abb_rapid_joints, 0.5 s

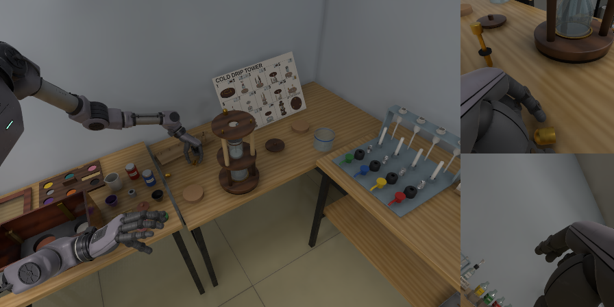R joints -35 12 138 145 8 -149, 399 -185 339, 87 -8 -49, 50 20 84, 96, tips 15 -12 123, 26 105 124, 5 106 125, -16 106 122, -40 102 103. L joints 13 25 54 68 -53 -26, 466 389 16, -12 -49 -86, -99 3 12, 19, tips 15 -23 125, 23 -70 126, 5 -43 74, -11 -40 66, -27 -38 60. Torso joints 548. Base. Camera 593 -565 925, 4 73 -69, 99 -14 -10
T_ROB_R: MoveAbsJ [-35.0,12.0,138.1,145.5,8.1,-148.8], vmax, fine, tool0;
T_ROB_R: g_MoveTo 96.0;
T_ROB_R: Set_thumb [15.0,-12.1,123.1];
T_ROB_R: Set_index [25.9,105.4,124.4];
T_ROB_R: Set_middle [5.0,106.3,125.3];
T_ROB_R: Set_ring [-16.1,106.2,121.7];
T_ROB_R: Set_little [-39.7,102.0,103.2];
T_ROB_L: MoveAbsJ [13.3,25.5,54.3,68.0,-52.9,-26.3], vmax, fine, tool0;
T_ROB_L: g_MoveTo 19.1;
T_ROB_L: Set_thumb [15.0,-22.7,124.6];
T_ROB_L: Set_index [22.5,-70.2,125.9];
T_ROB_L: Set_middle [5.0,-43.4,74.3];
T_ROB_L: Set_ring [-11.3,-40.4,66.2];
T_ROB_L: Set_little [-27.0,-37.6,59.8];
Set_torso [547.8];
Set_base [0.0,0.0,0.0];

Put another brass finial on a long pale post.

T_ROB_R: MoveAbsJ [-35.0,12.0,138.1,145.4,8.1,-148.7], vmax, fine, tool0;
T_ROB_L: MoveAbsJ [13.3,25.2,53.9,67.8,-52.6,-26.6], vmax, fine, tool0;
T_ROB_L: g_MoveTo 9.7;
T_ROB_L: Set_thumb [15.0,-28.7,124.6];
T_ROB_L: Set_index [21.4,-63.5,125.8];
T_ROB_L: Set_middle [5.0,-43.4,74.4];
T_ROB_L: Set_ring [-11.3,-40.4,66.3];
T_ROB_L: Set_little [-27.0,-37.5,59.9];
Set_base [0.2,0.1,0.0];
